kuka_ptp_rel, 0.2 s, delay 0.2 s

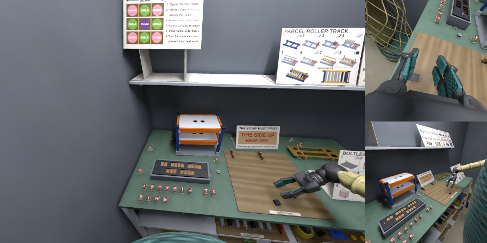R joints 108 92 49 106 134 69 -98, 506 -489 129, -8 74 -67, 100 8 -3, 44. Torso joints 791. Base. Camera 136 7 806, 81 8 -58, 10 -100 0

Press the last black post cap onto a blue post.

PTP_REL {A1 -0.39, A2 -0.23, A3 -0.72, A4 -0.05, A5 0.08, A6 -0.95, A7 -0.99}
